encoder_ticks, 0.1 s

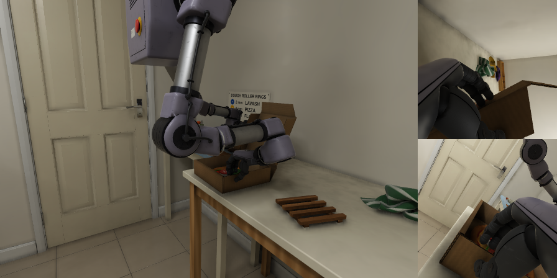R joints -22 4 116 65 -96 -84, 215 -97 63, -10 40 -91, -4 91 41, 24, tips 15 29 123, 22 67 125, 5 69 125, -13 70 121, -33 71 110. L joints 28 13 50 101 -98 22, 489 131 197, -51 -80 33, -68 60 42, 45, tips 15 -16 124, 23 -77 125, 5 -76 126, -13 -77 122, -34 -77 110. Torso joints 571. Base. Camera -250 -736 370, 48 85 -22, 87 -49 2
1795,2094,3363,2787,958,1087,24,15,29,123,22,67,125,5,69,125,-13,70,121,-33,71,110,2371,2195,2618,3192,931,2293,45,15,-16,124,23,-77,125,5,-76,126,-13,-77,122,-34,-77,110,571,0,0,2048

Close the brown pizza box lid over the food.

1799,2091,3341,2782,965,1068,30,15,24,124,22,70,125,5,70,125,-13,69,121,-33,71,110,2370,2195,2618,3192,930,2293,45,15,-16,124,23,-76,125,5,-76,126,-14,-78,122,-34,-77,109,571,0,0,2048
